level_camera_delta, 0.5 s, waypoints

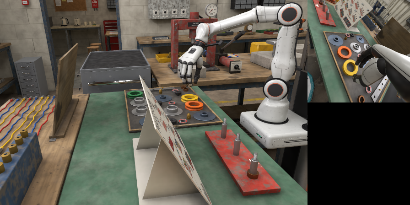R 204 396 1278, 0 100 -2, -71 -1 -71, 38, tips 21 37 176, 34 96 178, 9 97 178, -14 57 94, -30 56 85. Base. Camera 501, -1 37 93, 100 3 0

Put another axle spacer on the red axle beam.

R484523628501484499499t500500500m500500500r500500500l500500500 B500500500
